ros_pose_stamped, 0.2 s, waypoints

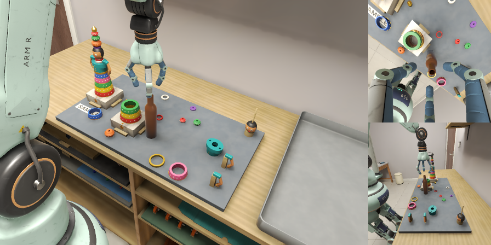R 423 63 225, 0 0 -100, 21 -98 0, 63, tips 0 -39 147, 34 20 147, -34 20 147. Base. Camera -107 -354 678, 66 35 -67, 52 -85 7
pose: {position: {x: 0.4233, y: 0.0632, z: 0.2253}, orientation: {x: 0.995, y: 0.104, z: 0.002, w: 0.001}}
gripper: {position: 0.0626}
thumb: {thumb_x: 0.0000, thumb_y: -0.0386, thumb_z: 0.1467}
index: {index_x: 0.0344, index_y: 0.0196, index_z: 0.1466}
middle: {middle_x: -0.0344, middle_y: 0.0198, middle_z: 0.1470}
base: {forward: 0.0000, left: 0.0000, turn_left: 0.000}

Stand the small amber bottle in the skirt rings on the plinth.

pose: {position: {x: 0.4226, y: 0.0571, z: 0.2266}, orientation: {x: 0.995, y: 0.104, z: 0.002, w: 0.001}}
gripper: {position: 0.0436}
thumb: {thumb_x: 0.0000, thumb_y: -0.0288, thumb_z: 0.1467}
index: {index_x: 0.0244, index_y: 0.0136, index_z: 0.1466}
middle: {middle_x: -0.0239, middle_y: 0.0139, middle_z: 0.1464}
base: {forward: -0.0002, left: 0.0002, turn_left: 0.000}
